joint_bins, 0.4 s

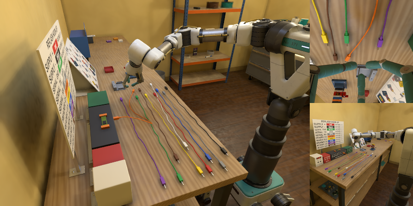R joints 83 47 -87 93 54 -110 67, 652 -440 104, 6 -59 -80, 90 -32 30, 20, tips 0 -16 199, 15 8 199, -14 8 200. Torso joints 317. Base. Camera 836 505 567, -28 -80 -53, -94 33 0

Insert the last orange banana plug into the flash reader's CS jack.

135 129 122 95 154 132 154 29 128 128 128 128 128 128 128 128 128 127 128 128 128
